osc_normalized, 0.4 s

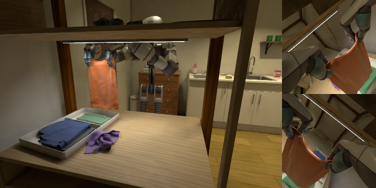R 731 -344 1280, 20 -1 -98, 98 8 20, 0, tips 23 50 154, 30 67 156, 8 60 155. L 750 -152 1278, 19 -2 -98, -90 40 -18, 0, tips 21 -48 154, 28 -66 155, 7 -62 155. Base. Camera 1846 365 1383, -93 -25 -27, -26 97 0

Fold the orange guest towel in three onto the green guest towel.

[-0.047, -0.335, -0.024, -0.010, 0.005, -0.013, 1.00, 0.000, 0.000, 0.000, 0.000, 0.000, 0.000, 0.000, 0.000, 0.000, -0.039, -0.320, -0.015, 0.002, 0.006, 0.001, 1.00, 0.000, 0.000, 0.000, 0.000, 0.000, 0.000, 0.000, 0.000, 0.000, 0.000, 0.000, 0.000]
